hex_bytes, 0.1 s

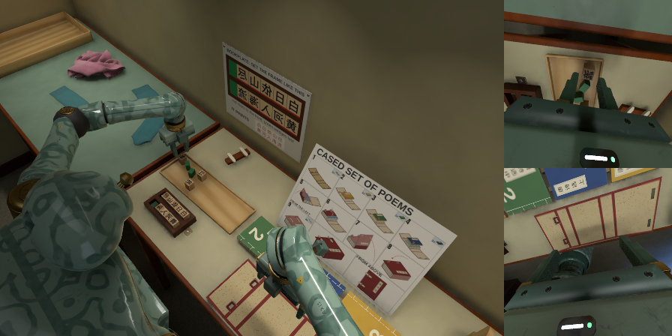R 69 779 290, -1 100 -1, 68 0 -73, 110. L -249 927 856, -1 100 -1, 78 1 62, 35. Base. Camera 994, 1 77 64, 100 -1 0

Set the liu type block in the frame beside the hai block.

80080080080080080000080180080A800800800AEE800800800
